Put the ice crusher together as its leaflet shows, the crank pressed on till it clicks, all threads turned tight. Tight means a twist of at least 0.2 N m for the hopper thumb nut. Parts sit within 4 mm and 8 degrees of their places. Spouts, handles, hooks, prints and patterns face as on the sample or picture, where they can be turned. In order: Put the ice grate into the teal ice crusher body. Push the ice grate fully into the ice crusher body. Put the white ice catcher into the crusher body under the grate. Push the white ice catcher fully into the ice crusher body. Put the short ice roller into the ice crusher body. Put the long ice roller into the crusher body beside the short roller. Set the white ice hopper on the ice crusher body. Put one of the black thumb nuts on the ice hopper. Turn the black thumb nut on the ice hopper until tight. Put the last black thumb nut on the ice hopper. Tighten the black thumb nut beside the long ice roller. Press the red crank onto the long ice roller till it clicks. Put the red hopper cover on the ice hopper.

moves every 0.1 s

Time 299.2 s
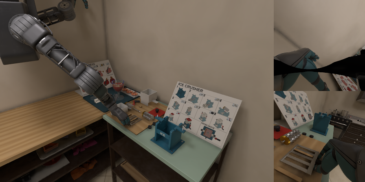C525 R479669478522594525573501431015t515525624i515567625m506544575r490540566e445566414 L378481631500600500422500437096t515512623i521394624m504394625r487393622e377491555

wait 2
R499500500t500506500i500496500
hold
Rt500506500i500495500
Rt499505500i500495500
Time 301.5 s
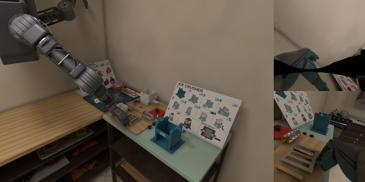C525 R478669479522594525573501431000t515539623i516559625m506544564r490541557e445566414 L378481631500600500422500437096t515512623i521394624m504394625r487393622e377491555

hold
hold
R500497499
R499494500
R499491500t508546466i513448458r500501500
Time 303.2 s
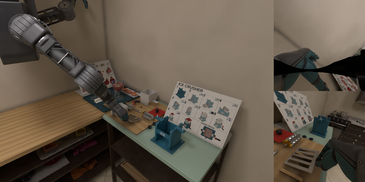C525 R477662479522594524572501431000t515540623i516560625m507545562r490544555e447564411 L378481631500600500422500437096t515512623i521394624m504394625r487393622e377491555

R502495502499500501500t508546467i513448457
R504489504498500502500t507539471i515443454
R507485507497500503500t505534475
R509483508497500504500t505530478i516437453
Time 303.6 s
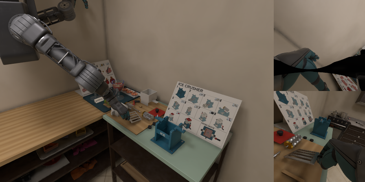C525 R479659480520596522572501431000t517551618i514570625m507545562r490544555e448562412 L378481631500600500422500437096t515512623i521394624m504394625r487393622e377491555

R509482509497500504500
R510482509496500503500t504530479e508491508
R510483510496500503500
R511484512496500504500
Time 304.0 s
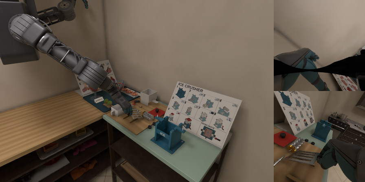C525 R482652483515597517572501431000t517551619i514570625m507545562r490544555e451559415 L378481631500600500422500437096t515512623i521394624m504394625r487393622e377491555

R512485511496500504500
R512486512497500503500t503529479i516437452
R511485512497500503500
R511484511498500503500
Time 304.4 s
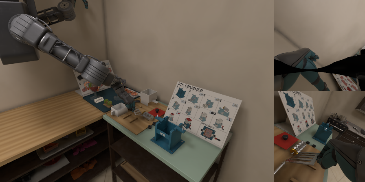C525 R487646488509599510572501431000t517551619i514570625m507545562r490544555e453557419 L378481631500600500422500437096t515512623i521394624m504394625r487393622e377491555

R508483508499500502500t502529480
R501483504499499501500
R493486502
R488490503t501528480i515437451
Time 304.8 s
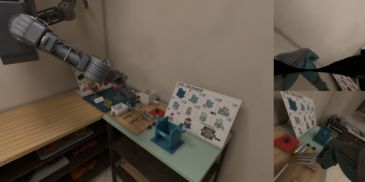C525 R488639490507599509573501431000t518551619i514570625m507545562r490544555e454555420 L378481631500600500422500437096t515512623i521394624m504394625r487393622e377491555

R485496502
R487498502
R492499501t500527481
hold
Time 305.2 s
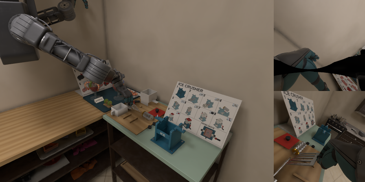C525 R482638491507599509573501431000t517551619i514570625m507545562r490544555e454556420 L378481631500600500422500437096t515512623i521394624m504394625r487393622e377491555

hold
hold
hold
R498501499499500498500
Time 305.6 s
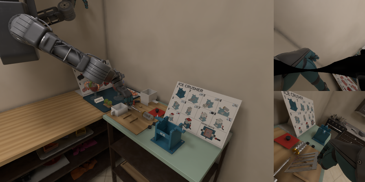C525 R482638491507599509573501431000t513550619i515569625m507545562r490544555e454556420 L378481631500600500422500437096t515512623i521394624m504394625r487393622e377491555

R494503498497499496500e501500504
R489506495495497494500t507528482
R486508493493496492500
R484511492492495491500t511528482
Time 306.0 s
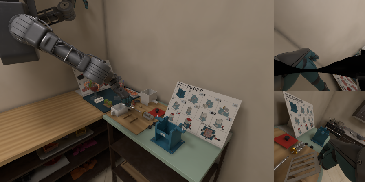C525 R479640489515599502574490434000t508550619i516568624m507545562r490544555e453557421 L378481631500600500422500437096t515512623i521394624m504394625r487393622e377491555

R484511493493495491500
R487510493494496492500
R488511494494497493500t513529481
R489512495495497493500
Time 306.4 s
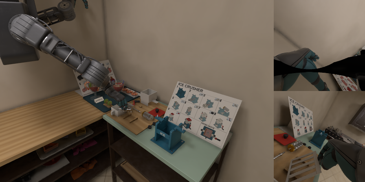C525 R474644486525597495576477440000t508550619i516567624m507545562r490544555e451561424 L378481631500600500422500437096t515512623i521394624m504394625r487393622e377491555

R490512495495497494500t514529480i514440452
R492510495496498495500
R493508497497498496500
R496504498t515530480i514440453
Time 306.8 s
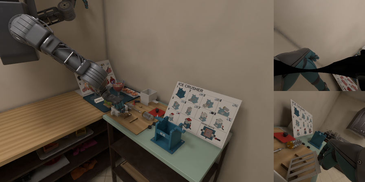C525 R470649484534593490576466445000t508550619i516567624m507545562r490544555e448565426 L378481631500600500422500437096t515512623i521394624m504394625r487393622e377491555

R499501499
hold
hold
hold
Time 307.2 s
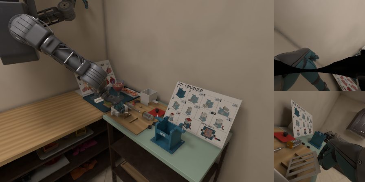C525 R470649483535593490576466445000t509550619i516567624m507545562r490544555e448565426 L378481631500600500422500437096t515512623i521394624m504394625r487393622e377491555

R502497501501500501500t515525485i512444464
R504494502502500502500t514519490i510449471
R506490502503500504500t514512495i509454478
R507488503505501505500t512511495i508457480e508488492
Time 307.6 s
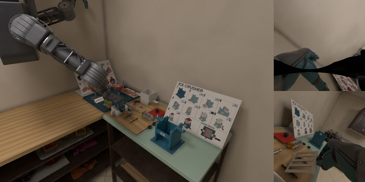C525 R471647484531595493578471444000t514540623i516560624m507545562r490544555e449564425 L378481631500600500422500437096t515512623i521394624m504394625r487393622e377491555

R508487504505501506500t509514494i507463483
R508487503505500506500t505524490i506470485
R508487503505500505500t502528489i505477488
R509487503505500505500t501528489i504479489
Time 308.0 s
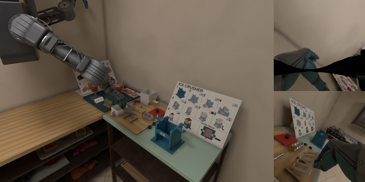C525 R474642485524597498579480442002t519532625i517552623m507545562r490544555e452559421 L378481631500600500422500437096t515512623i521394624m504394625r487393622e377491555

R509488504504500505500t501527490
R510489504504500505500t501526490i504479489
R511490504504500504500
R511490504504500504500
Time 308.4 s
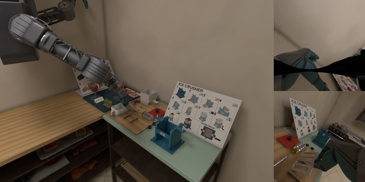C525 R478637488516599505580490441002t518532625i517553623m507545562r490544555e454555417 L378481631500600500422500437096t515512623i521394624m504394625r487393622e377491555

R511490504504500505500i504480490
R511490504504500505500t501525491
R510491503504500504500i504480490
R507493503503500503500
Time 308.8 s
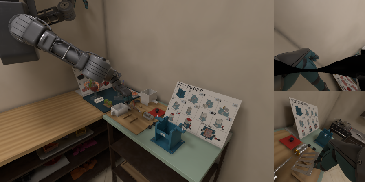C525 R482634489509599510581499441002t517532625i517553624m507545562r490544555e455552415 L378481631500600500422500437096t515512623i521394624m504394625r487393622e377491555

R505495501502500501500
R502498501t502526490
hold
hold
hold
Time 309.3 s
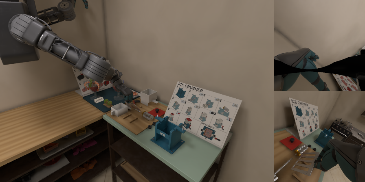C525 R483633490509599511581500441002t517533625i517553624m507545562r490544555e455552414 L378481631500600500422500437096t515512623i521394624m504394625r487393622e377491555

R497504497
R495509494501500501500
R492514490502500503500
R492515488502500503500t501525491i504481491e498500492
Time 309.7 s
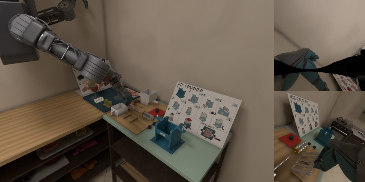C525 R480637487506599513581503441002t517533625i517553624m507545562r490544555e454553413 L378481631500600500422500437096t515512623i521394624m504394625r487393622e377491555

R490517488502500503500e498500492
R491516489502500502500t501526490
R491516489502500502500
R493515489
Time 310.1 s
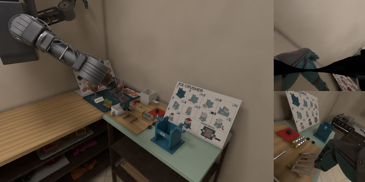C525 R476644482503599515580507441001t516533625i516554624m507545562r490544555e453553409 L378481631500600500422500437096t515512623i521394624m504394625r487393622e377491555

R494514490
R495514490
R495516492
R497517494
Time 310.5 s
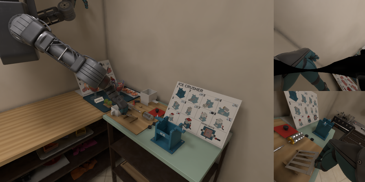C525 R474651479503599515580507441001t516533625i516554624m507545562r490544555e451555407 L378481631500600500422500437096t515512623i521394624m504394625r487393622e377491555

R498518497t501519494i503486494
R500518498t500513496i501493497
R501517500
R501516501e499505508
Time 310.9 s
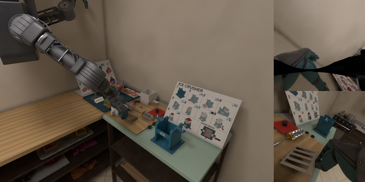C525 R474658478503599515580507441002t515534625i516556624m507545562r490544555e450558409 L378481631500600500422500437096t515512623i521394624m504394625r487393622e377491555

R502515501i501490497
R502515501
R501515501
R501512501
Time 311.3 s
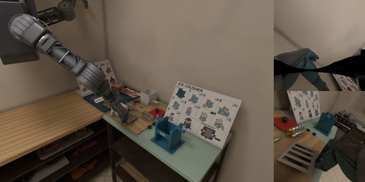C525 R475665478503599515580507441001t515534625i516556625m507545562r490544555e449561412 L378481631500600500422500437096t515512623i521394624m504394625r487393622e377491555

R501509501
R501507500
R500504500
hold
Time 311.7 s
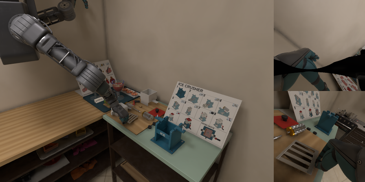C525 R475667479503599515580507441001t515534625i516556625m507545562r490544555e448563414 L378481631500600500422500437096t515512623i521394624m504394625r487393622e377491555

R500501500
R500501500
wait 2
Rt501506498i501495498
Rt499500500i500499500
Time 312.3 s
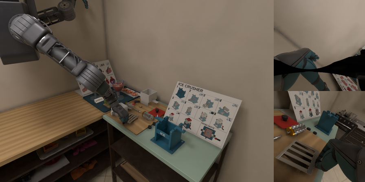C525 R475667479503599515580507441002t515534625i516557625m507545562r490544555e448563414 L378481631500600500422500437096t515512623i521394624m504394625r487393622e377491555

Rt500498500i500502500
Rt500496500i499504500
Rt500491500i499510500m500500502r500499503
Ri499510500m500497504r500497506
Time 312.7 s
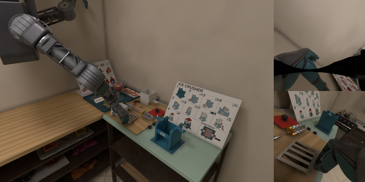C525 R475667479503599515580507441012t514528625i515563625m507545563r490543557e448563414 L378481631500600500422500437096t515512623i521394624m504394625r487393622e377491555

Rt501496499i500507500m500500506r500497507
Ri500502500m500498505r500498507
Rm500500506
Rm500500505r500500503
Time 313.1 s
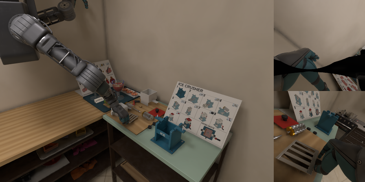C525 R475667479503599515580507441015t515526624i515568625m507543570r490540565e448563414 L378481631500600500422500437096t515512623i521394624m504394625r487393622e377491555

Rm500501504
Rt500500501r500500501
R500497500m499500502
R501491500
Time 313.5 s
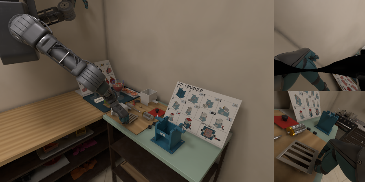C525 R475666479503599515581507441015t515526625i515568625m506543574r490540566e448562414 L378481631500600500422500437096t515512623i521394624m504394625r487393622e377491555

R503485502498499499500
R507479506496498497500
R508479510496497496500
R508482509496497496500e506494507
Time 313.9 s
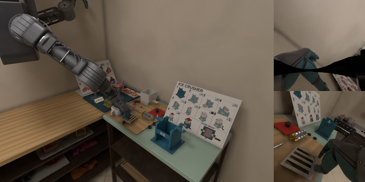C525 R478658481506599511582501443015t515526625i515568625m506543574r490540566e450560414 L378481631500600500422500437096t515512623i521394624m504394625r487393622e377491555

R504490505497498497500
R502495502
hold
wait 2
Rt500499500i500502501m500500501
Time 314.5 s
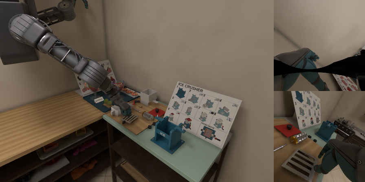C525 R479656482508599509583498444015t515526625i515568625m506543574r490540566e451559415 L378481631500600500422500437096t515512623i521394624m504394625r487393622e377491555

Rt500491501i501511502m500501511
Rt499478502i501524502m499510532
Rt500468499i504529499m498538547
Rt500471497i504525497m500559538
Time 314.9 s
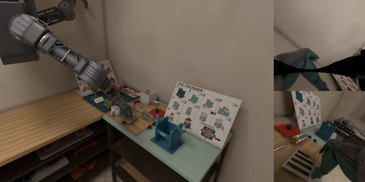C525 R479656482508599509583498444064t515500626i518595627m504564617r490540566e451559415 L378481631500600500422500437096t515512623i521394624m504394625r487393622e377491555

Ri507515497m501548518
Rm502530502
hold
hold
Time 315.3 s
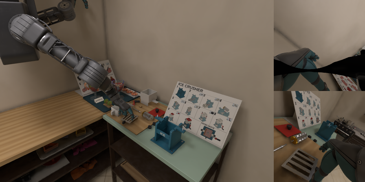C525 R479656482508599509583498444096t515488623i523604625m506605625r490540566e451559415 L378481631500600500422500437096t515512623i521394624m504394625r487393622e377491555

Rr500499503
Rr500500504
Rr500500504
Rr500499504
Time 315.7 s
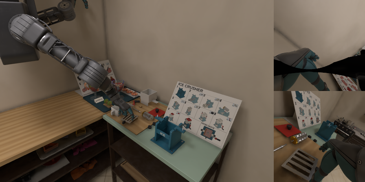C525 R479656482508599509583498444096t515488623i524604625m506606625r490540570e451559415 L378481631500600500422500437096t515512623i521394624m504394625r487393622e377491555

hold
Rr500499503
Rr500499503
hold
Rr500499502
Rr500499502
Rr500499502
Rr500499502
R500501501r500499503
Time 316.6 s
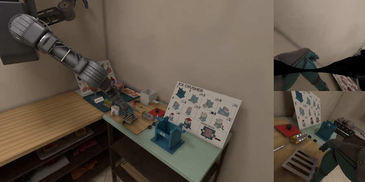C525 R479656482508599509583498444096t515488623i524604625m506606625r490537577e451559415 L378481631500600500422500437096t515512623i521394624m504394625r487393622e377491555

R501505501500499500500
R501510502r500499503
R501516502r500499503
R501519503
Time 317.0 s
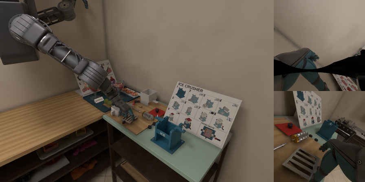C525 R479660483508599509584498445096t515488623i524604625m506606625r490536581e450561417 L378481631500600500422500437096t515512623i521394624m504394625r487393622e377491555

R501519502r500499503
R501515502r500499503
R501512502r500499503
R501510501r500499503
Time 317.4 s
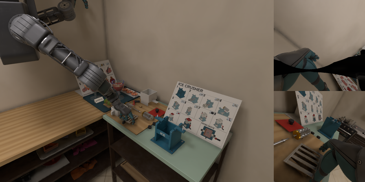C525 R480667484508599509584498445096t515488623i524604625m506606625r490534584e448565421 L378481631500600500422500437096t515512623i521394624m504394625r487393622e377491555

Rr500499503
R500502500r500500503
Rr500500503
Rr500500503
Rr500500503
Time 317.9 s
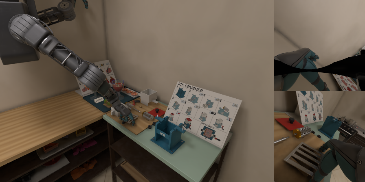C525 R480668484508599509584498445096t515488623i524604625m506606625r490534589e447565421 L378481631500600500422500437096t515512623i521394624m504394625r487393622e377491555

Rr500500503
Rt501506501i498503498m498493500r500500503
Rt502508502i498499500m498489501r500500503
Rt503522504i499489503m497489501r500500503
Rt504527502i500489503m499489500r500500503
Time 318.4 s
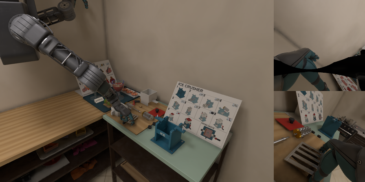C525 R480668484508599509584498445086t516496625i522599626m504596626r490534594e447565421 L378481631500600500422500437096t515512623i521394624m504394625r487393622e377491555

Rt504527501i500489502m499490500r500500503
Rt503527500i501489502m500489500r500501503
Rt502527499r500501503
Rt500528498r500501504
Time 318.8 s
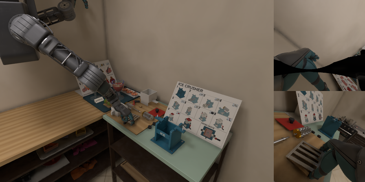C525 R480669484508599509584498445079t520503626i523599626m503595626r490534597e447565421 L378481631500600500422500437096t515512623i521394624m504394625r487393622e377491555

Ri500491502m500489499r500502504
Ri500490502r500502504
Rt500526499m500491500r500503503
hold
